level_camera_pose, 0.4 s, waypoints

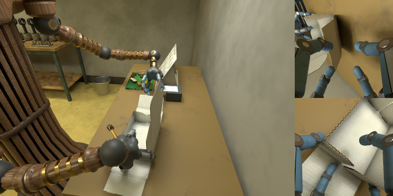R -83 617 490, 7 77 63, 97 8 -21, 160, tips 0 -68 180, 60 0 179, -1 111 177, -40 0 177. L 30 547 904, -8 61 -79, -48 67 56, 74, tips 0 47 179, 46 0 179, 0 -47 179, -47 0 179. Base. Camera 659, 0 55 84, 100 1 0
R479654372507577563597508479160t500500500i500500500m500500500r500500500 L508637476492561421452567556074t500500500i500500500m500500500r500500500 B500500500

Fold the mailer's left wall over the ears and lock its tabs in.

R479656373507575565597509479145t500510499m501486504r486500504 L507646473493561421452567557074
